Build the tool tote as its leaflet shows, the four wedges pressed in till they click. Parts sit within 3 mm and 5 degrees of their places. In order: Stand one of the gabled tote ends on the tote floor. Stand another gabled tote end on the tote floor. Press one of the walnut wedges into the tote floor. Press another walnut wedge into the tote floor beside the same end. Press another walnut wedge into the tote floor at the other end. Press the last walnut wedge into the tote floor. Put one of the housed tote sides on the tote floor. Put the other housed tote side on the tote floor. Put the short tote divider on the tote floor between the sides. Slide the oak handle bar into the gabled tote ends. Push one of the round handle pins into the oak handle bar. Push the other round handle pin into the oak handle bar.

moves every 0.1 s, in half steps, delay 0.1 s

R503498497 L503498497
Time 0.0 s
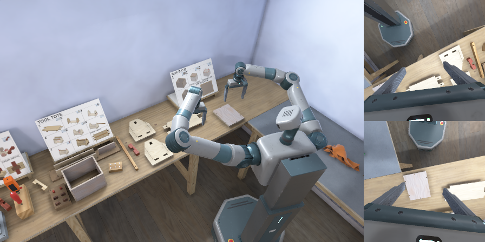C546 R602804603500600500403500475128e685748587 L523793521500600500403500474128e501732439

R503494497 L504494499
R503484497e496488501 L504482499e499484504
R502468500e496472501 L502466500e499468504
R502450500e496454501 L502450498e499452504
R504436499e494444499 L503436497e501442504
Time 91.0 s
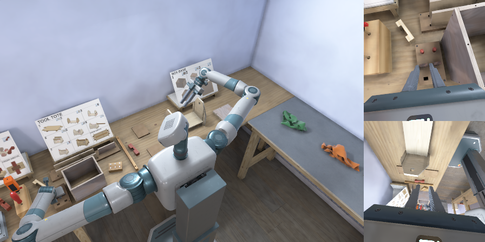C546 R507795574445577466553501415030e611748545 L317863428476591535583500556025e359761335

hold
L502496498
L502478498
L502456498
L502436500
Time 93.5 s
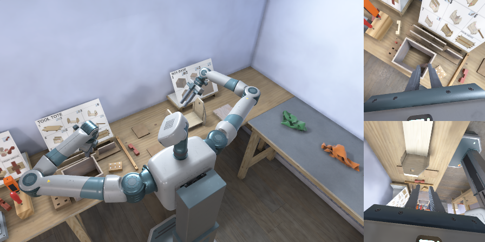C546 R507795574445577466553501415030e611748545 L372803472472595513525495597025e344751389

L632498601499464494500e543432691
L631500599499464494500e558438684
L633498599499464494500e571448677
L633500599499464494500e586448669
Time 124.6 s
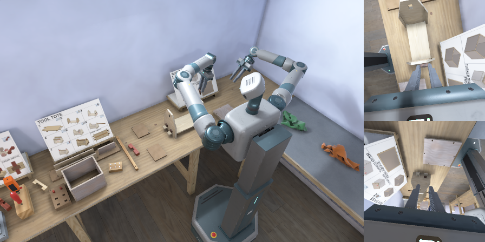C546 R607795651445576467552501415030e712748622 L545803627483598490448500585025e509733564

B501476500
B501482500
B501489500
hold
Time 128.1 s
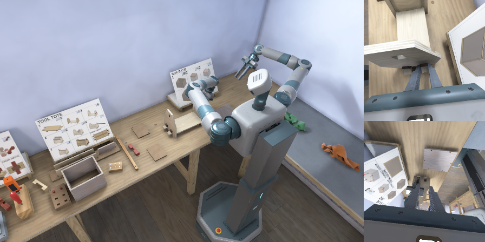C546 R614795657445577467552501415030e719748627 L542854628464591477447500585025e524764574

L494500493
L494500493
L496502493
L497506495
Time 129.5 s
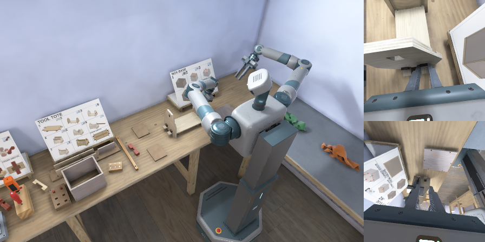C546 R614795657445576467552501415030e719748627 L541857627464591477447500585025e524766574

L499516496
L499518496e515512505
L499520496
L499518496
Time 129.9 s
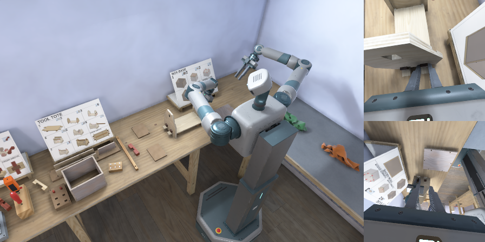C546 R614795657445577467552500415030e719748627 L541860627464590477447500585025e525768574

L499516496
L500514498
L500512498
L499516496
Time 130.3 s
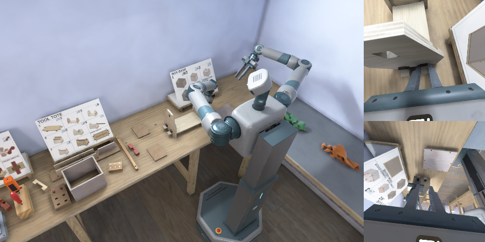C546 R614795657445577467552501415030e719748627 L541862627464590477447500585025e525769574

hold
L499514496
L499508496
L499500496
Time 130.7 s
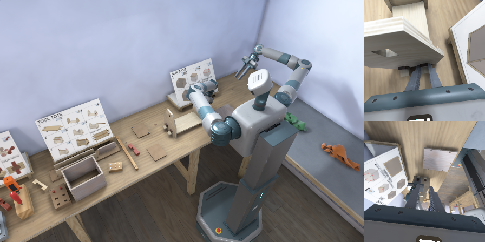C546 R615795657445576467552501415030e718748627 L541863628463590477447500585025e526770574

L499494496
L499488496
hold
L501488496
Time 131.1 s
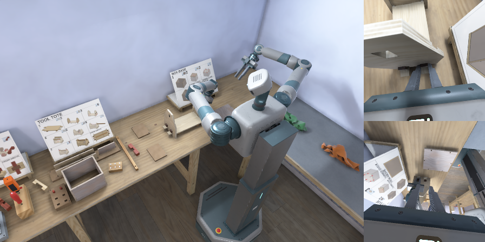C546 R614795657445577467552500415030e719748627 L541863628464591477447500585025e525769574

hold
hold
hold
hold
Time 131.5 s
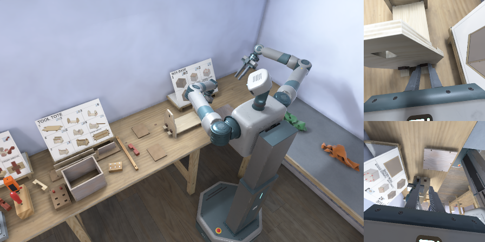C546 R614795657445577467552501415030e719748627 L541862627465591478447500585025e524769574

L499498496
L499500496498500502510
L499500496498500502509
hold
L499500496500500500500
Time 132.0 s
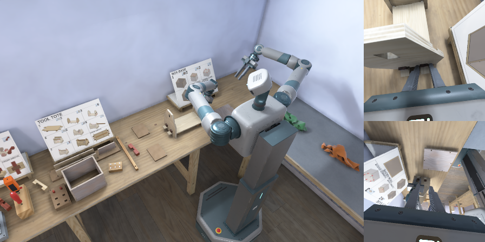C546 R614795657445576467552501415030e719748627 L541862627464591477447500585034e525769574

L502496498
L509478502
L516456507
L523440511
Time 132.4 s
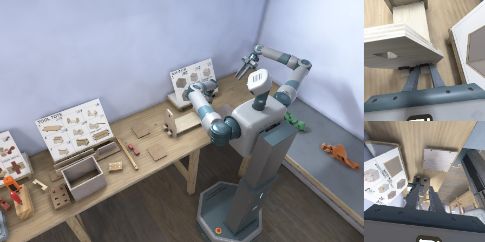C546 R614795657445577467552500415030e719748627 L541861628464591477447500585034e525769574

L525432513500500500488e527464510
L523418513502500498500e521456512
L521404512e511442504
Re497500503 L515380505505500493500e489426498
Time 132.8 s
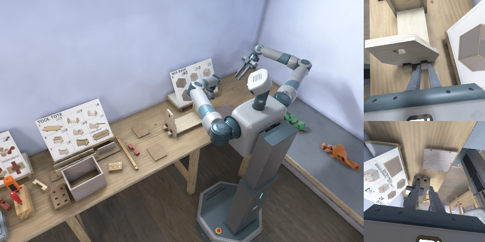C546 R615795657445576467552501415030e719747627 L545851630464591478447500585022e528763575

L508358500506500490500e473410490
L497344495509500486500
L482344486511498483500
L451366466512498481500
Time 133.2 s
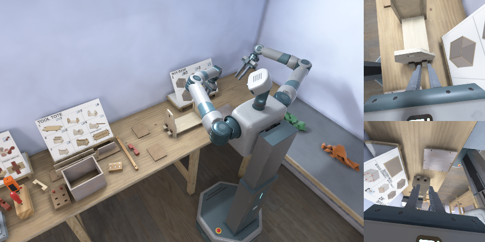C546 R614795657445576467552500415030e719748627 L547830631468593481447499585022e523748574

L421394448513498477500e366436424
L392436430515498474500e340460401
L375466420517498474500
L368490415515498474500
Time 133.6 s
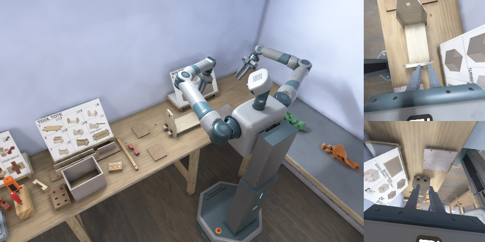C546 R615795657445576467552501415030e719748627 L537811625480597488446499584022e502736562

L366498414515500474500
L366500414515500474500e365524356
L368500413515500476500
L368498413515498476500
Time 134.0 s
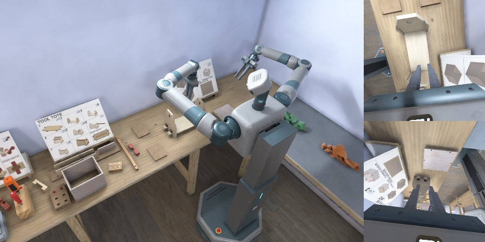C546 R614795657445576467552500415030e719748627 L515810612494600497446499584022e476738540

L368498413515498476500
L366498414515498474500
L366498414515500474500e437538348
L366498416515500476500e451536357
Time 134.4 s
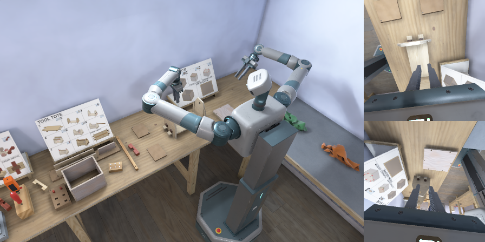C546 R614795657445576467552501415030e719748627 L493810598508599506445499584022e459743513

L366496416515500476500e463532365
L366498416515498476500e474534375
L368496415517498476500e482532383
L368496415517498476500e489526398
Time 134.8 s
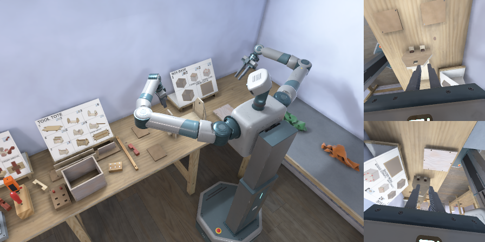C546 R614795657445576467552501415030e719747627 L471809585522596515445500584022e452749489

L368494415517498476500
L366496416515500476500
L366494416516500478500
L366496416516500478500
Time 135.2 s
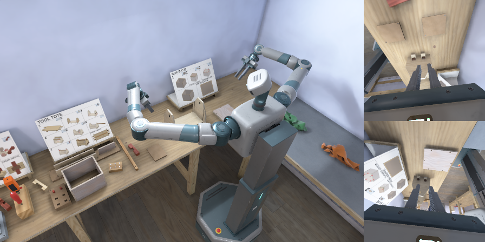C546 R614795657445577467552501415030e719748627 L449809571536590524444500583022e450753473

L375494420516498478500
L411496440e498508511
L454498467506500492500
L487498489
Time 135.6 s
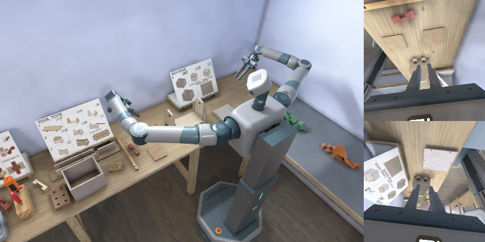C546 R614795657445577467552501415030e719748627 L427808558547582532444500583022e450757471

hold
hold
R502498498
hold
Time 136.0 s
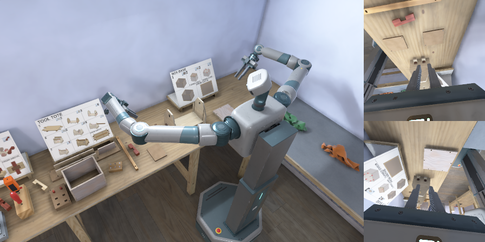C546 R614795657445577467552501415030e719748627 L426808557548582532444500583022e450757471

hold
L504498499
L504498501
hold
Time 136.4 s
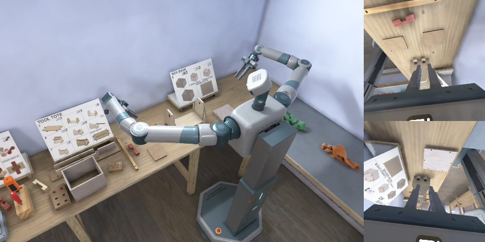C546 R614795657445577467552501415030e719748627 L426808557547582532444500583022e450756471

hold
hold
hold
B500502500
B500508500
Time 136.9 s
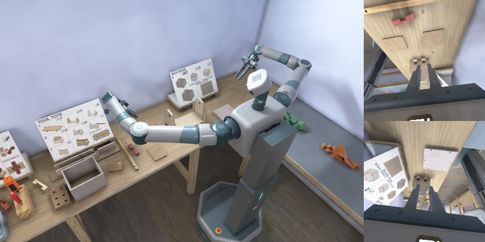C546 R614795657445577467552501415030e719748627 L426808557547582532444500583022e450757471

B500517500
B500527500
B500537500
B500545500
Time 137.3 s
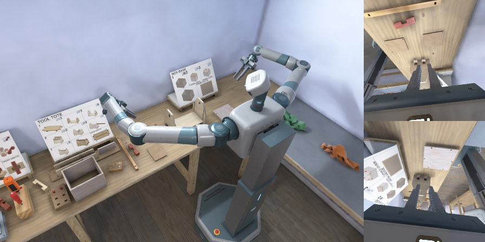C546 R610795654445576466552500415030e714748623 L422808555547582532444500583022e445757467

B500552499
L499500496 B500558499
B500564500
B500568500
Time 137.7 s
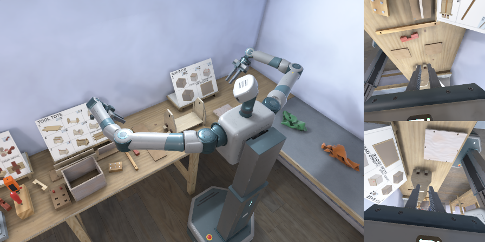C546 R592795642445577467552501415030e697748611 L404808543547582532444500583022e428757456

B500571500
B500573499
B500574500
B500573500
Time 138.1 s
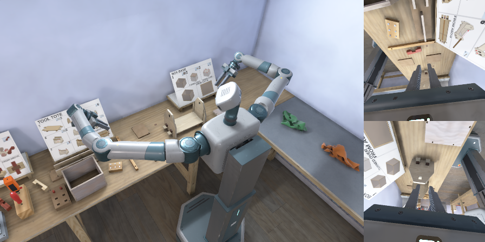C546 R569795625445577467552500415030e673748595 L380808527547582532444500583022e404757440

B500571500
B500568499
B500564499
B500558500
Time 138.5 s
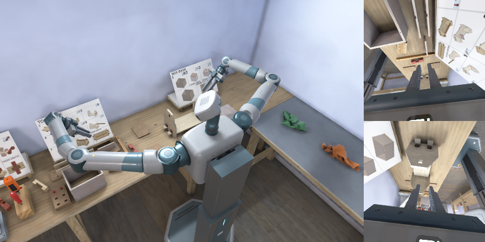C546 R544795609445577467552501415030e649748578 L356808510548582532444500583022e380757424

B500551500
B500544500
B500536500
B500526500
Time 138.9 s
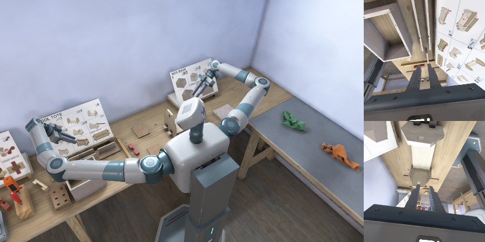C546 R526794596445577467552501415030e631748566 L337809498548582532445500583022e361757411

B500517500
hold
hold
hold
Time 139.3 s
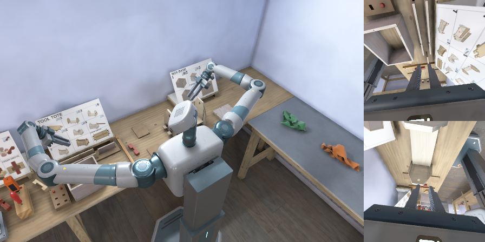C546 R519795592445577467552500415030e624748562 L331808493548582532445500583022e355757407

L503536497 B500501500
L501576494
L498612490
L498620492500498500500
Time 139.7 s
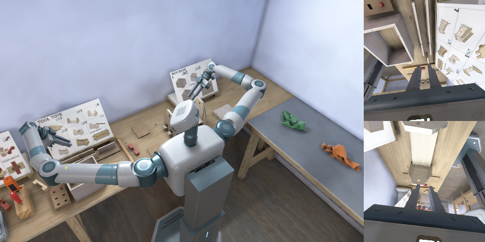C546 R520795592445576467552501415030e624748562 L332813494548582532445500583022e355759407

L503620493e504544507
L505618495
L505616493
L503614493
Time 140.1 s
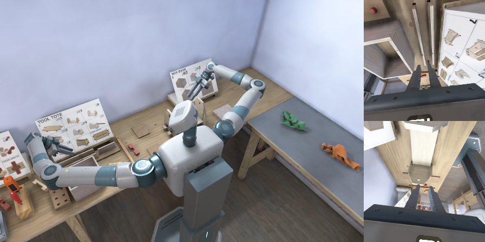C546 R519795592445577467552500415030e624748562 L331833492548582532444500583022e355766407

L501592494500498500500
L499566496
L502534498
hold
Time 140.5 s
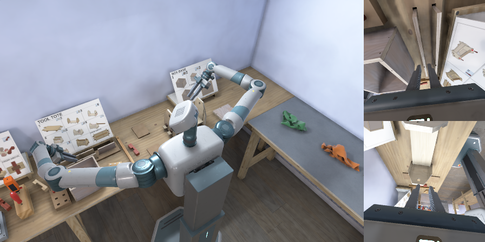C546 R519795592445577467552501415030e624748562 L331849492548582532444500583022e356774409

hold
hold
hold
hold
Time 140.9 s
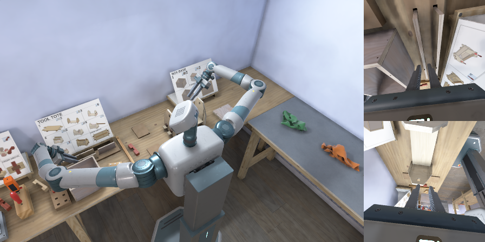C546 R519795592445577467552501415030e624748562 L331851492547582532443500582022e356775410

hold
L502496500
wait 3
L499504496
L497512495
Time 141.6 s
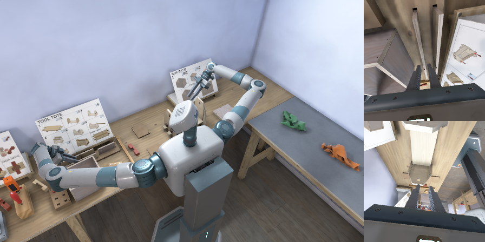C546 R519795592445577467552501415030e624748562 L331851492547582532443500582022e356775410

L497522495
L499528496
L500534498
L502534498
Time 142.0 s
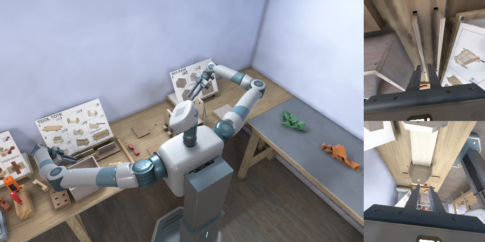C546 R519795592445577467552501415030e624748562 L331856492548582532443500583022e357777411

L502528498
L502518498
hold
L502504498500500502478
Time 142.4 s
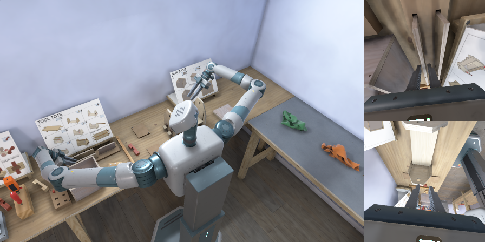C546 R519795592445577467552501415030e624748562 L331860491548582532443500582022e357779412

hold
hold
hold
L502496498
L502478498e495484505
